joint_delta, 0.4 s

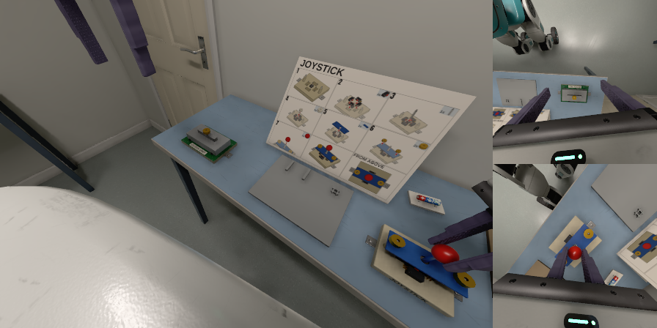R joints 89 61 -78 120 95 -100 128, 383 -259 99, 0 0 -100, 93 37 0, 34. L joints 1 134 14 92 136 -100 11, 355 415 330, 0 0 -100, 0 100 0, 128. Torso joints 329. Base. Camera 140 35 445, 59 30 -75, 45 -89 0

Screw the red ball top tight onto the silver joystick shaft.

R505501490500500506601491 L500498499503499502501500 T502
